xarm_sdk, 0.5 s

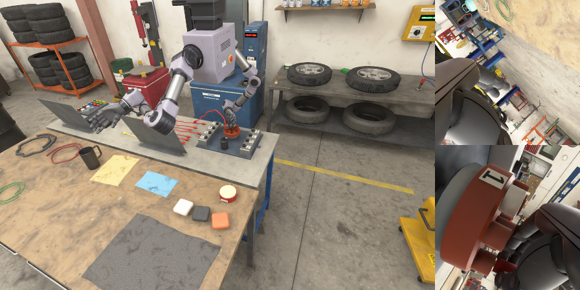R -23 -71 114, 16 96 -23, -98 17 1, 11, tips 13 33 124, 22 60 126, 5 59 125, -12 42 56, -27 39 52. L 317 586 446, -25 95 -18, -93 -19 30, 96, tips 15 12 123, 26 -105 124, 5 -106 125, -16 -106 122, -40 -102 103. Base. Camera -618 1169 1019, 38 -69 -61, -90 -43 -8
right.set_servo_cartesian([-23.0, -71.4, 113.7, 176.5, 76.4, -103.4])
right.set_gripper_position(98)
right.move_thumb(13.3, 33.3, 123.7)
right.move_index(21.6, 59.6, 125.5)
right.move_middle(5.0, 59.1, 124.8)
right.move_ring(-11.7, 42.3, 55.8)
right.move_little(-27.5, 39.1, 52.0)
left.set_servo_cartesian([317.4, 585.6, 445.5, 120.3, 69.4, -136.6])
left.set_gripper_position(850)
left.move_thumb(15.0, 12.0, 123.1)
left.move_index(25.9, -105.4, 124.4)
left.move_middle(5.0, -106.2, 125.3)
left.move_ring(-16.1, -106.4, 121.7)
left.move_little(-39.7, -102.0, 103.2)
base.move(0.0, 0.0, 0.0)

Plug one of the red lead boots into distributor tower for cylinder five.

right.set_servo_cartesian([-18.9, -73.0, 105.3, 178.5, 75.9, -102.0])
right.set_gripper_position(0)
right.move_thumb(18.7, 62.7, 110.2)
right.move_index(19.6, 40.8, 118.6)
right.move_middle(5.0, 44.4, 117.5)
right.move_ring(-11.6, 42.5, 55.4)
right.move_little(-27.5, 40.1, 51.0)
left.set_servo_cartesian([318.2, 585.3, 445.6, 120.3, 69.4, -136.5])
base.move(0.1, 0.0, 0.0)
